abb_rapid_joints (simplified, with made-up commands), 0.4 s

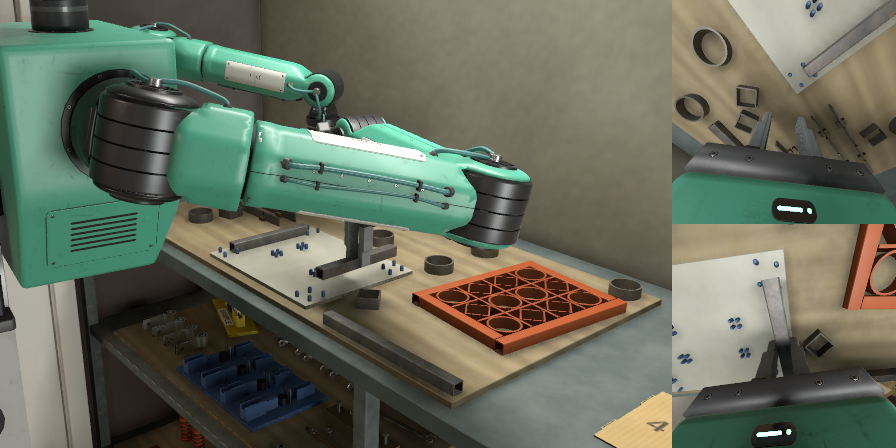R joints 77 24 -87 107 -102 91 72, 502 -30 931, -1 0 -100, 19 -98 0, 19. L joints 91 48 -100 96 -90 81 -83, 617 278 957, 0 0 -100, -76 65 0, 36. Torso joints 665. Base. Camera -190 -1064 1422, 50 80 -33, 85 -53 1
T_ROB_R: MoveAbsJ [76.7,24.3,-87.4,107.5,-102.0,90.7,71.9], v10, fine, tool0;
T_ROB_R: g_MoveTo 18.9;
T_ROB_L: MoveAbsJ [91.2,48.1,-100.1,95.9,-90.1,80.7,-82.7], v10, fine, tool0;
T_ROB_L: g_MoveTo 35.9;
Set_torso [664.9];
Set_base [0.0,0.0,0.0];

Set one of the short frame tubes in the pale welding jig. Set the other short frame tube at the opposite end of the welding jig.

T_ROB_R: MoveAbsJ [76.1,22.7,-87.6,106.3,-102.8,90.6,75.9], v40, fine, tool0;
T_ROB_R: g_MoveTo 0.0;
T_ROB_L: MoveAbsJ [90.8,42.9,-99.1,81.9,-88.8,81.5,-73.3], v200, fine, tool0;
Set_torso [663.3];
Set_base [-0.1,0.0,0.0];
